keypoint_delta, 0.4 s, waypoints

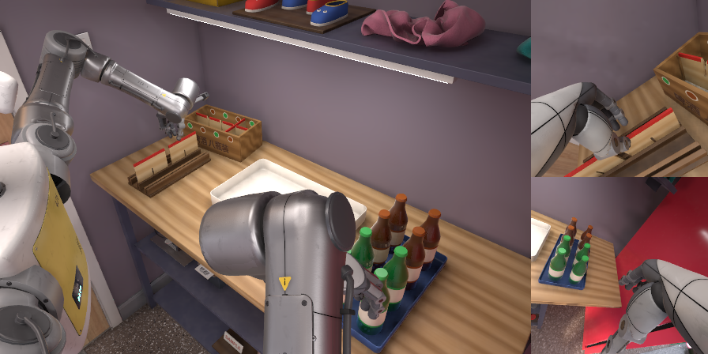R 72 478 325, 0 100 0, 94 0 34, 104, tips 9 -10 133, 25 112 135, 7 113 135, -11 113 131. L -342 705 1212, -3 100 3, 77 4 -63, 18, tips 16 -33 134, 26 -67 136, 7 -68 135, -11 -44 71. Base. Camera 1694, -1 60 80, 100 2 0

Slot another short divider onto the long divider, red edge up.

R500500500 L500523502502500496495500502t500500500m500500500r500500500 B500500500
